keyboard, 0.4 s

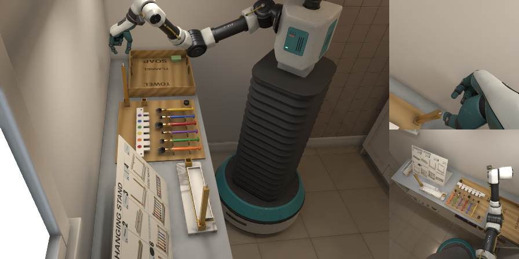R -261 714 1229, 0 100 0, -99 0 -14, 17, tips 15 24 124, 15 69 125, 7 43 74, -10 40 66, -21 39 59. Base. Camera 1016, 4 68 73, 100 -6 0

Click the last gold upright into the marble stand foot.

> f5 w1
